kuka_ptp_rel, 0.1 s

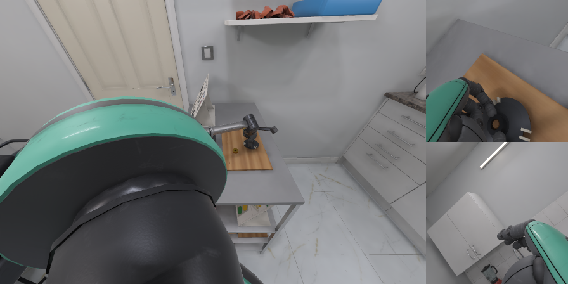R joints 50 12 7 128 13 -70 74, 510 -246 642, 82 57 4, 51 -76 40, 96, tips 15 -12 123, 21 106 124, 4 106 125, -13 107 122, -28 104 102. L joints 21 57 -23 79 -150 61 -124, 509 533 30, -1 0 -100, -72 -70 1, 11, tips 17 -28 106, 18 -64 107, 6 -43 64, -10 -41 57, -22 -41 52. Torso joints 351. Base. Head 63 40. Camera 52 76 568, 33 69 -65, 89 -45 -3

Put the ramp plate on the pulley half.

R: PTP_REL {A1 -0.03, A2 0.05, A3 0.13, A4 0.11, A5 0.12, A6 -0.07, A7 -0.02}
L: PTP_REL {A1 -0.06, A2 0.88, A3 0.32, A4 1.27, A5 0.65, A6 0.96, A7 0.12}
L: GRIP(0.0)
L: SET_middle({middle_x 0.0, middle_y -1.0, middle_z -0.6})
L: SET_ring({ring_x -1.1, ring_y -0.7, ring_z -0.7})
